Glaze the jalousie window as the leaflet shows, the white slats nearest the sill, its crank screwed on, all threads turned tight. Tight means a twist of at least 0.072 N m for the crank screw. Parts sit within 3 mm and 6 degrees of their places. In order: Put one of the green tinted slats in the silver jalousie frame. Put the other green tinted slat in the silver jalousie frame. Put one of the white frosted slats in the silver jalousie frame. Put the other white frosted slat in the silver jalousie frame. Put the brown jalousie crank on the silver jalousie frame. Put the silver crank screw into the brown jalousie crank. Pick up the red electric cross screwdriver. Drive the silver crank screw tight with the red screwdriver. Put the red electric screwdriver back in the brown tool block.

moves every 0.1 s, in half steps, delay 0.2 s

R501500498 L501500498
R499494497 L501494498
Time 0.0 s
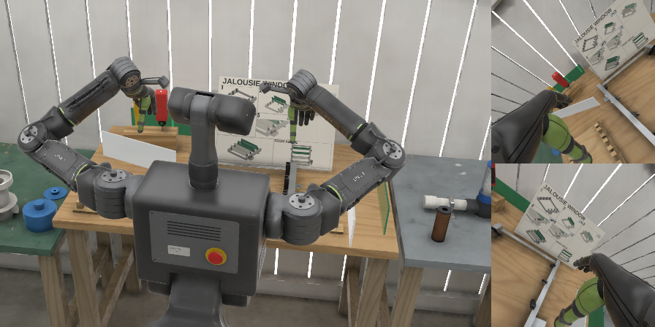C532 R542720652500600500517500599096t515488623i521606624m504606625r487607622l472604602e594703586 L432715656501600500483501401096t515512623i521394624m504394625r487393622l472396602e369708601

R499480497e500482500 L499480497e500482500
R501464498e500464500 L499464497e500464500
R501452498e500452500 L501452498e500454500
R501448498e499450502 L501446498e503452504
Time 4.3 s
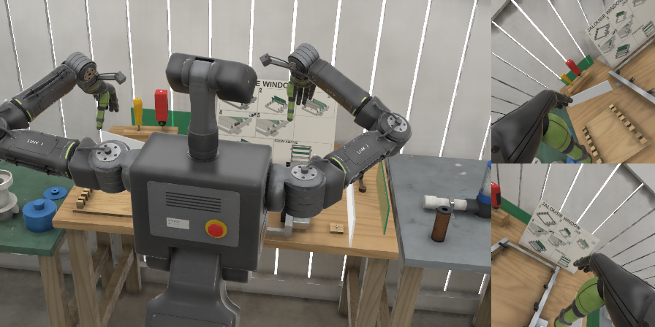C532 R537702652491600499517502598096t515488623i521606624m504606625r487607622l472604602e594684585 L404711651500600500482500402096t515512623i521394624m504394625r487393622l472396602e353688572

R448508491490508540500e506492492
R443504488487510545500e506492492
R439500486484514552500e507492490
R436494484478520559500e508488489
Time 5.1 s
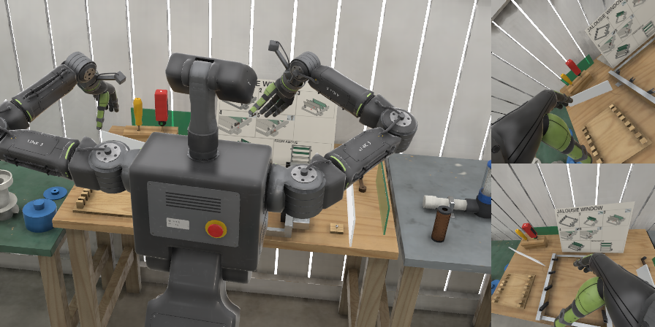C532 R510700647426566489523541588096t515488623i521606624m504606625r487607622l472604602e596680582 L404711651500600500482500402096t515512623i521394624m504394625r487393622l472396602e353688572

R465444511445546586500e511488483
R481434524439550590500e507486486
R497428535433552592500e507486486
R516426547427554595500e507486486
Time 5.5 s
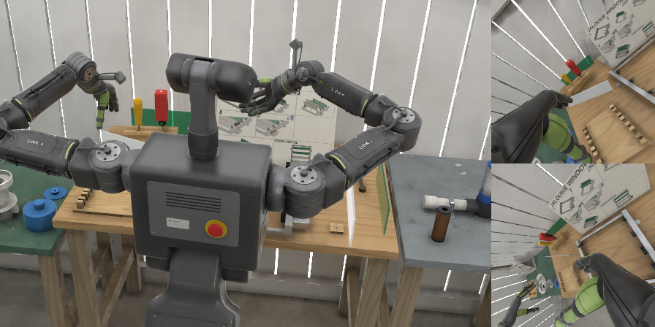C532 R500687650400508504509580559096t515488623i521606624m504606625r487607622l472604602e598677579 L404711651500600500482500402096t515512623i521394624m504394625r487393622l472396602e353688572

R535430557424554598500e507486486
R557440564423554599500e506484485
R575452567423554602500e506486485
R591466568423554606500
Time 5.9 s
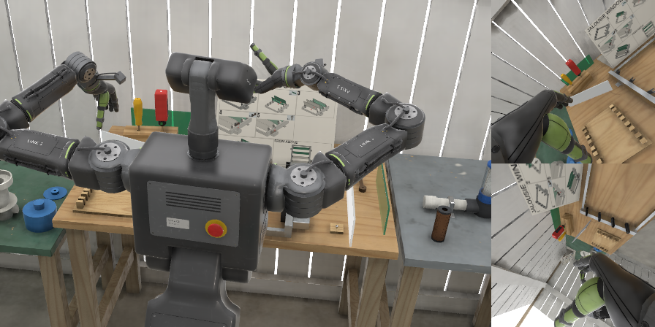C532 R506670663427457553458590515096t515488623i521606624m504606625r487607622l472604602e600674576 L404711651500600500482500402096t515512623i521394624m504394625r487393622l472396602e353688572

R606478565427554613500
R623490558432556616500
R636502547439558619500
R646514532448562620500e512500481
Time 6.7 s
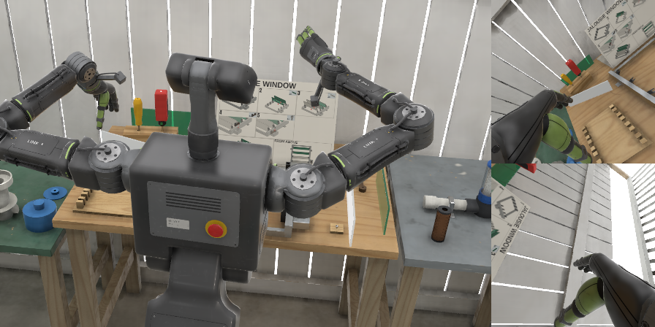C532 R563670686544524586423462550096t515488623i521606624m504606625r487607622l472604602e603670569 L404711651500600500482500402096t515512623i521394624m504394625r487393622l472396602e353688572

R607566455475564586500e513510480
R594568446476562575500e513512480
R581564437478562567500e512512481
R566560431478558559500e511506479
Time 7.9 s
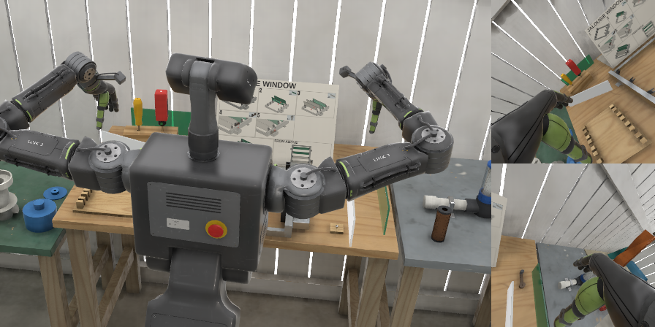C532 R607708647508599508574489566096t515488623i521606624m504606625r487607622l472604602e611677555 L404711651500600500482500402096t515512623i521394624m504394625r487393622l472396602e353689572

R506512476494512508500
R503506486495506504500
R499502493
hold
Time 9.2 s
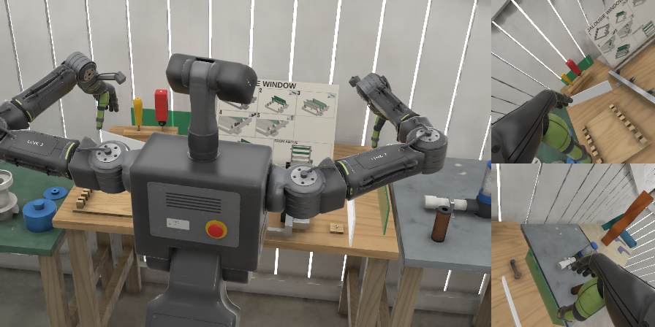C532 R611725646500600499592500540074t515502624i521590626m504592625r488592622l472595607e609681562 L404711651500600500482500402096t515512623i521394624m504394625r487393622l472396602e353689572

R515578528501530498500t500510500i500488500m500488500r500488500l500488500e471526550
R510564519500522500500t500509500i500489500m500489500r500489500l500489500e476518537
R507556513500514500500t500507500i500494500m500495500r500495500l500496500
R504544505501508498500t500502500i500497500m500496500r500497500l500496500
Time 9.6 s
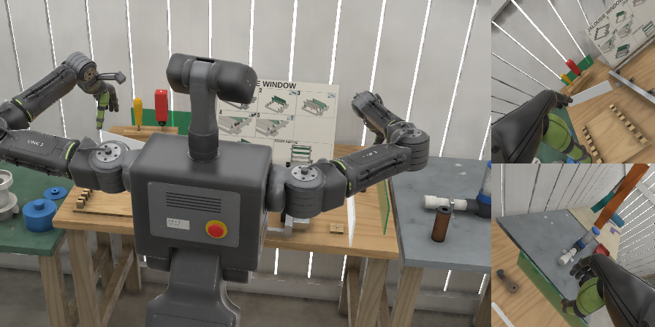C532 R615744653500600500599500515044t515517624i521576626m504576625r488577622l473579609e604688574 L404711651500600500482500402096t515512623i521394624m504394625r487393622l472396602e353688572

R502532501m500499500
R501516498t500504499i500496499m500497499
R499506497t500501500i500499500m500499500
R499502497t500502500i500501500
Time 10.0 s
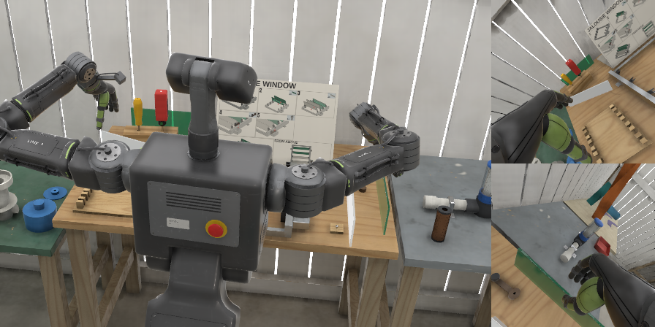C532 R616754656500600500600500507032t515522625i521569626m504570625r488570622l473573609e601692578 L404711651500600500482500402096t515512623i521394624m504394625r487393622l472396602e353688571

Ri500502500m500501500
hold
hold
hold
hold
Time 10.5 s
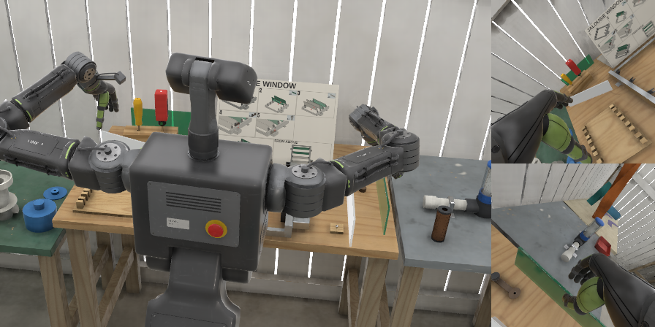C532 R616755655500600500600500508030t515524624i521569625m504569625r488570622l473572609e601692578 L404711651500600500482500402096t515512623i521394624m504394625r487393622l472396602e353688571

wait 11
R498516495
R498532495t500505500i500496500m500496500r500495500l500495500
R498542495
R499542497t500505500i500496500m500496500r500495500l500495500
R499542497t500501500i500499500m500501500l500497500
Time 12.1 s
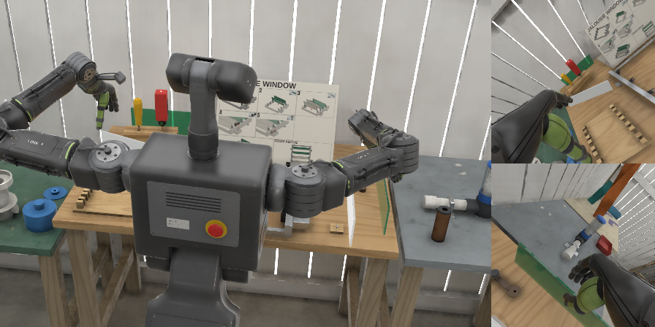C532 R616760655500600500600500508026t515526624i521567625m504568625r488568622l473570609e601694578 L404711651500600500482500402096t515512623i521394624m504394625r487393622l472396602e353688571

R498540499t500508498i500496499m500499500
R501536498t500503499i500499500
R501530498t501510497i500495499m500497499
R499518497t500497501i500500501m500498500
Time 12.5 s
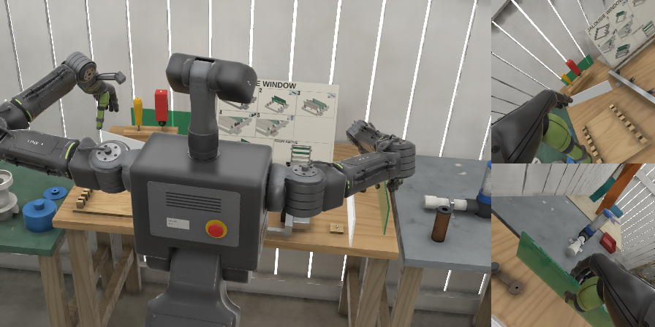C532 R615769655500600500600500508018t515532624i521564625m504566625r488564622l472566609e600698579 L404711651500600500482500402096t515512623i521394624m504394625r487393622l472396602e353688571

Rt500503500i500498500m500499500
Rt499494502i500502501m500502501
Rt500503499i500497499m500499500r500494500l500495500
Rt499501501i500496500m500496500r500495500
Rr500494500l500494500
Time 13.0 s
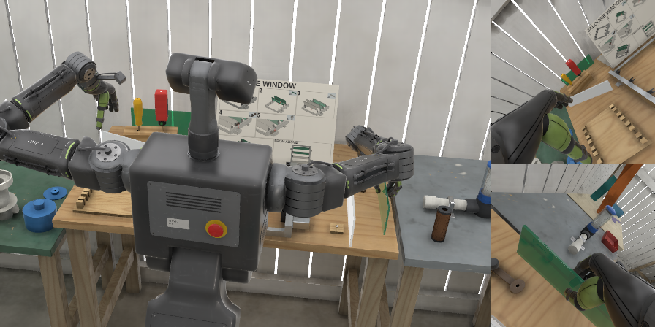C532 R615772655500600500600500508013t516535623i521562625m504564625r488564622l472566609e599700580 L404711651500600500482500402096t515512623i521394624m504394625r487393622l472396602e353688571

Rt500501501i500497500m500496500r500494500l500494500
Rt500504500i500496500m500496500l500494500
Rt500504500i500496500m500496500r500494500l500494500
Rt500504500i500496500m500496500r500495500
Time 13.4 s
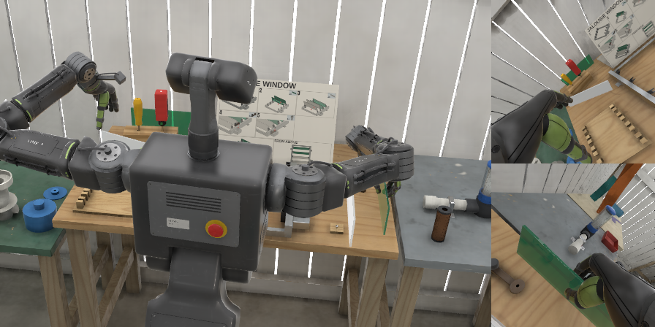C532 R615772655500600500600500508009t515536624i521558625m504560625r488558622l472559609e599700579 L404711651500600500482500402096t515512623i521394624m504394625r487393622l472396602e353688571

Rt500499500i500501500m500496500
Rm500496500
Rm500496500
Rt500507498i500496499m500500499l500499500
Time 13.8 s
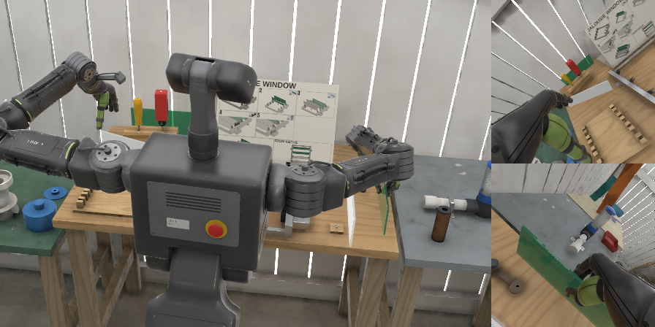C532 R615772655500600500600500508004t515537625i521557626m504555625r487551622l472553609e599700579 L404711651500600500482500402096t515512623i521394624m504394625r487393622l472396602e353688571

Rt501516495i500492497m500499498
Rt502523492i499488496m500497498
Rt502522492i499488496m500495498r501497498
Rt502520492r501495498
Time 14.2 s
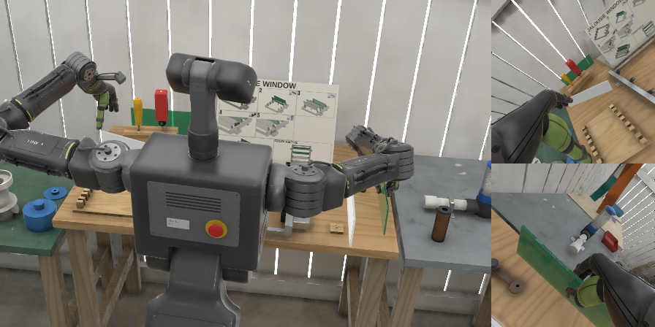C532 R615772655500600500600500508002t515538624i521556625m504554625r487551622l472552609e599700579 L404711651500600500482500402096t515512623i521394624m504394625r487393622l472396602e353688571

Rt502519492i499487495m501494497
hold
hold
R500488500
R500472500e503482499
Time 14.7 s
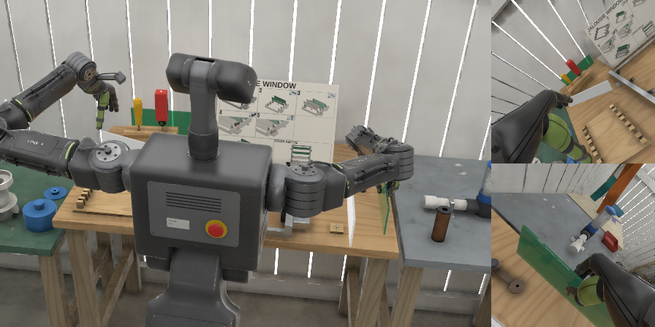C532 R615772655500600500600500508000t515539624i521556625m505554625r488551622l472552609e599700579 L404711651500600500482500402096t515512623i521394624m504394625r487393622l472396602e353688571

R501452498e506472497
R499436497m500496498r500499499e509472491
R499420497e509466491
R496408498e506460489
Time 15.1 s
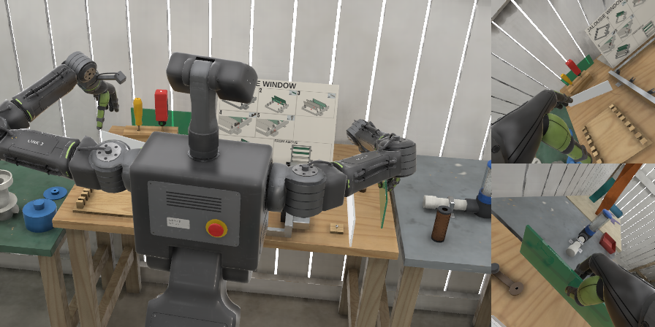C532 R615767655500600500600500508000t516539624i520556626m505553624r488549622l472552609e600697579 L404711651500600500482500402096t515512623i521394624m504394625r487393622l472396602e353688571

R481404501501492498500t501520492r500497499e506460494
R461408504502484496500e505462491
R439424508503476495500e501466494
R421442512506470494500e497474501
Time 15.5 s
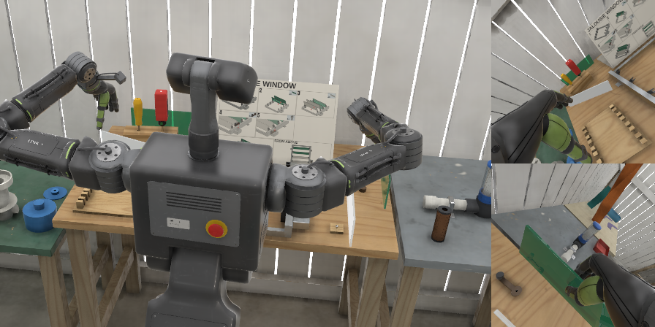C532 R613747655501600501599499512000t516540624i520556626m504554625r487550622l472552609e602689577 L404711651500600500482500402096t515512623i521394624m504394625r487393622l472396602e353688571

R412464512505468491500r501499499e494486508
R411474514506466489500e489486512
R411486514505466491500
R412492512506466492500r500497498
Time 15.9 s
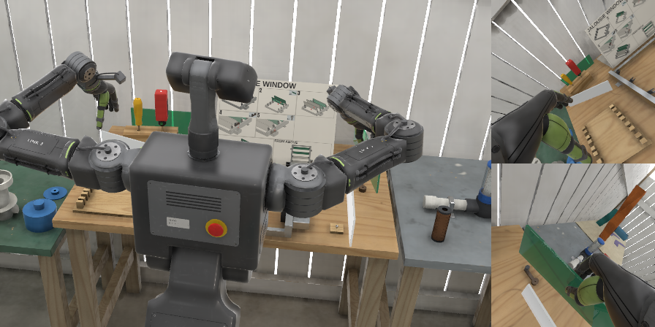C532 R596736659507600505594492533000t516540624i520556626m504553625r487550622l472552609e601684577 L404711651500600500482500402096t515512623i521394624m504394625r487393622l472396602e353688571

R411492514506464492500
R412498512505464491500e482496522
R412498512505466491500e478494525
R412498512506466492500e475492525
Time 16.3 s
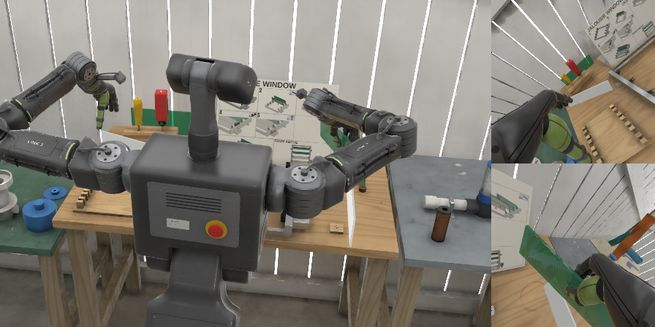C532 R577734663511599512581484556000t516540624i520556626m504554625r487550621l472552609e598683580 L404711651500600500482500402096t515512623i521394624m504394625r487393622l472396602e353689572

R414498513506466492500
R414496513506466492500
R414496513505466491500t500519492r501498499
R415498511505466491500e471494525
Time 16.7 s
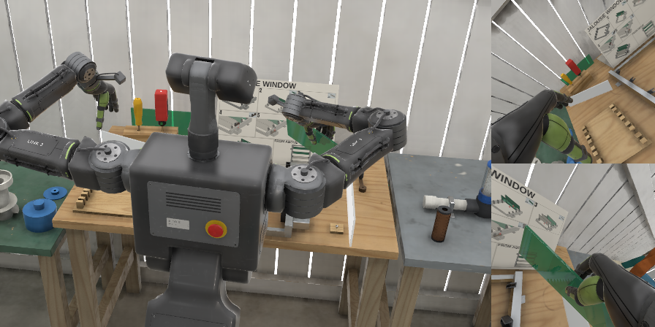C532 R558735666514597519563477574000t516540624i520556626m504554625r487550621l472552609e593682586 L404711651500600500482500402096t515512623i521394624m504394625r487393622l472396602e353689572

R413498511506464492500e468496526
R412496512506464492500e469498524
R414498513506466492500e464498526
R417500512506466492500e465500524
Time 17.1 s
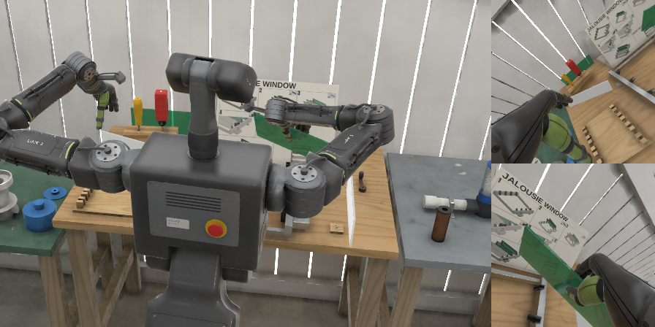C532 R539734670514595526540470587000t515539624i520556626m504554625r488550621l472552609e586682592 L404711651500600500482500402096t515512623i521394624m504394625r487393622l472396602e353688571

R417500512505466491500e462504525
R421500512505468491500e460502524
R431500511506472492500e465500520
R441502509506476494500e475502514
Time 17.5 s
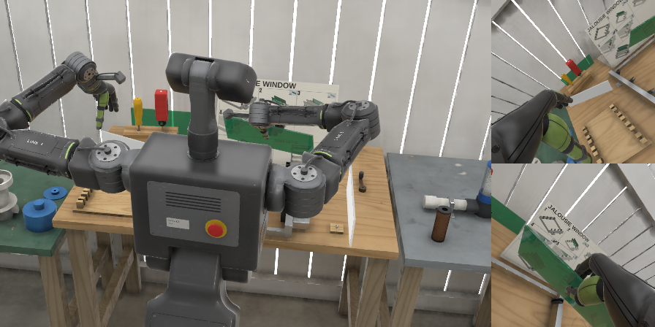C532 R520735674513594533514465593000t515539624i520556626m504554625r488550621l472552609e578682598 L404711651500600500482500402096t515512623i521394624m504394625r487393622l472396602e353688571

R451504508505478496500e478504511
R458506507504482497500e478506511
R470514509504486497500e481510510
R478524511503490499500e481516510
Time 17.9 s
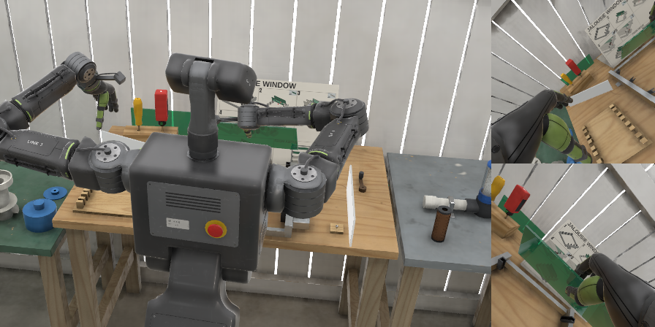C532 R507736677511592538496462592000t515539624i520556626m504554625r488550621l472552609e571683601 L404711651500600500482500402096t515512623i521394624m504394625r487393622l472396602e353689572

R490528511
R499520506
R502514501t500519492i500486494m500497498r500499499
R502510501501500498500
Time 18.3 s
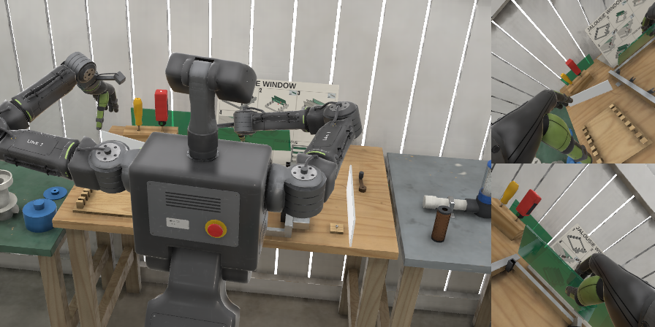C532 R503742680510591540490461592000t515539624i520556626m504554625r488550621l472552609e568686603 L404711651500600500482500402096t515512623i521394624m504394625r487393622l472396602e353688571

R501510503
R501510503
R502508501i498489495
R503506499
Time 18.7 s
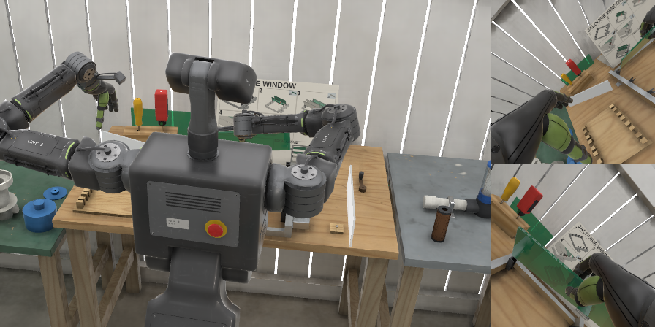C532 R503745681510591540490461592000t515539624i522555625m504554624r487552622l472552609e567688604 L404711651500600500482500402096t515512623i521394624m504394625r487393622l472396602e353688571

R503502499
hold
hold
R502498496i500487495m500496499
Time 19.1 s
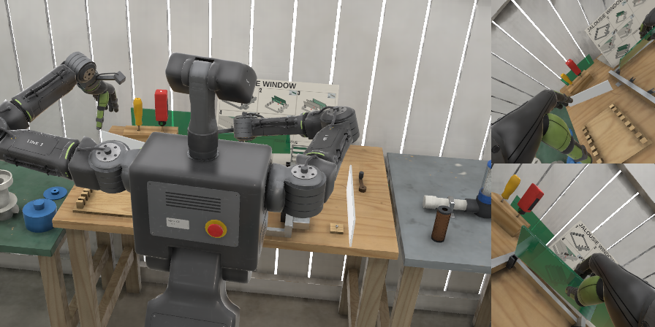C532 R503747681510591540490461592000t515539624i521556625m504554624r487552621l472552609e567690604 L404711651500600500482500402096t515512623i521394624m504394625r487393622l472396602e353688571

hold
hold
hold
hold
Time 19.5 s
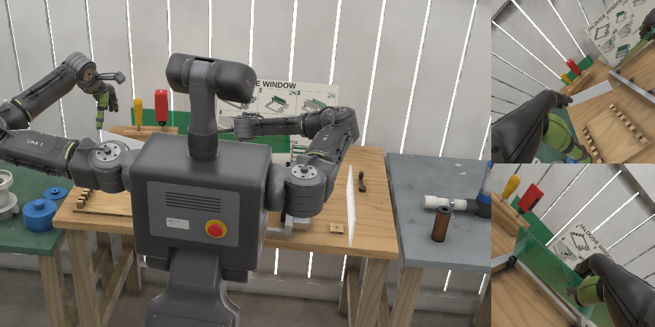C532 R503747681510591540490461592000t515539624i522555625m504554625r487552621l472552609e567690604 L404711651500600500482500402096t515512623i521394624m504394625r487393622l472396602e353688571

hold
R504496497
hold
hold
hold
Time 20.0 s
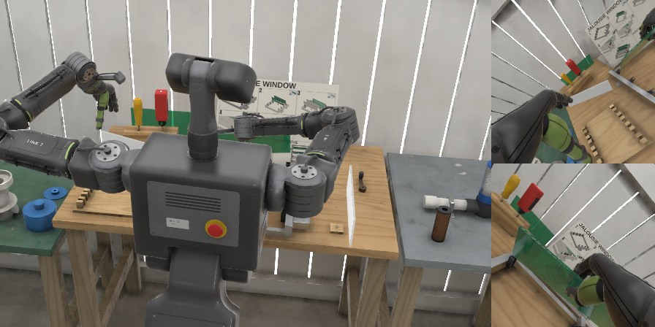C532 R504747681510591540490461592000t515539624i522555625m504554625r487552622l472552609e567690604 L404711651500600500482500402096t515512623i521394624m504394625r487393622l472396602e353688571

R501498498
R501502498499504502500
R504506497498506504500
R504508497498506504500
R503508499498506504500
R503508499498508504500
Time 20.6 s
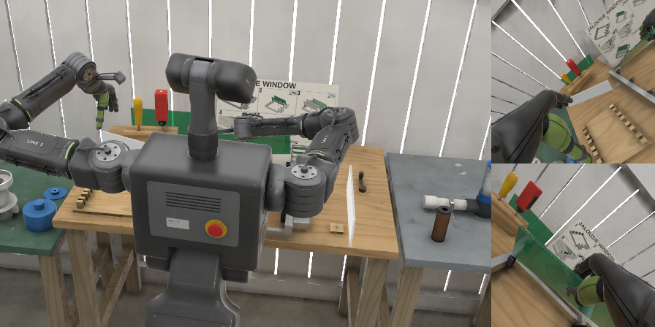C532 R504748682510592539493462592000t515539624i522555625m504554625r487552622l472552609e566691604 L404711651500600500482500402096t515512623i521394624m504394625r487393622l472396602e353688571

R503506499
R501506498
R501508498e497500501
R502510501e497502501
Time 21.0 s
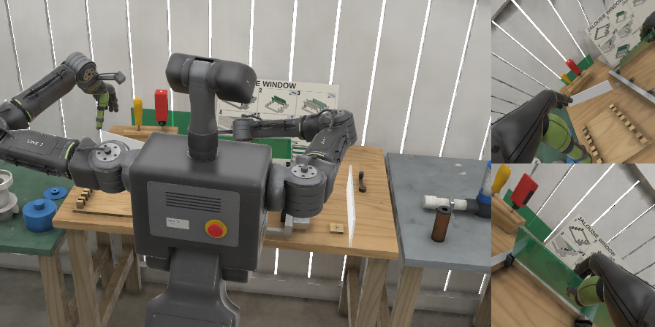C532 R504750682510592537498463593000t515539624i522555625m504554625r487552622l472552609e565693605 L404711651500600500482500402096t515512623i521394624m504394625r487393622l472396602e353688571

R501506503e497502501
R501504503e495500502
R503498504
R504500505
